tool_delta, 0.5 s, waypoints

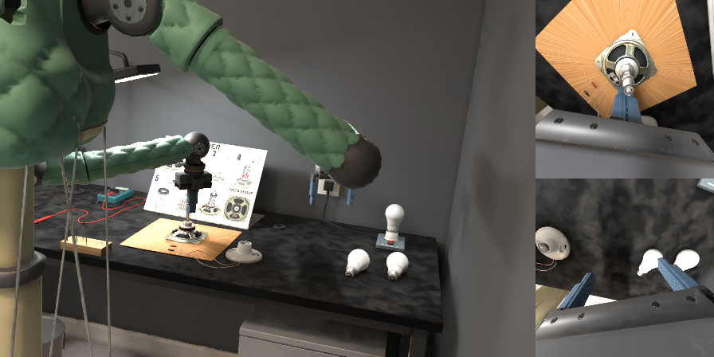R 233 459 1688, 0 100 0, 97 0 25, 110. L -201 549 1784, -1 100 2, 86 0 51, 1. Base. Camera 659, 2 23 97, 100 -8 0

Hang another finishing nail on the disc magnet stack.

R500500500501501500500 L500500500500500500515 B500500500
